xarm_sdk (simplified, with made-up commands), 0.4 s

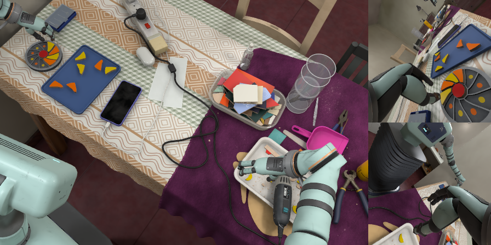R 550 -275 171, 1 12 -99, -45 89 11, 61, tips 12 3 105, 18 76 105, 3 76 105. L 537 520 56, 19 -13 -97, -54 81 -22, 11, tips 13 -23 104, 13 -57 105, 5 -36 62. Base. Camera 134 -292 1155, 38 23 -90, 63 -77 7
right.set_servo_cartesian([549.7, -274.8, 171.2, 173.8, 3.6, -153.5])
right.set_gripper_position(641)
right.move_thumb(12.3, 2.5, 104.8)
right.move_index(18.1, 76.0, 105.3)
right.move_middle(3.5, 75.9, 105.4)
left.set_servo_cartesian([536.6, 520.2, 56.1, -167.5, 4.5, -145.4])
left.set_gripper_position(119)
left.move_thumb(12.8, -22.5, 104.4)
left.move_index(12.6, -56.7, 105.4)
left.move_middle(5.2, -36.1, 61.9)
base.move(0.0, 0.0, 0.0)

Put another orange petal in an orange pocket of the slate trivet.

right.set_servo_cartesian([549.8, -274.6, 171.3, 173.9, 3.6, -153.4])
right.set_gripper_position(648)
right.move_thumb(12.3, 2.3, 104.7)
right.move_index(17.5, 76.9, 105.1)
right.move_middle(3.5, 76.1, 105.4)
left.set_servo_cartesian([530.5, 502.6, 54.8, -168.7, 3.5, -141.0])
left.set_gripper_position(117)
left.move_thumb(13.0, -22.4, 104.4)
left.move_index(12.5, -56.5, 105.4)
left.move_middle(5.2, -36.3, 61.5)
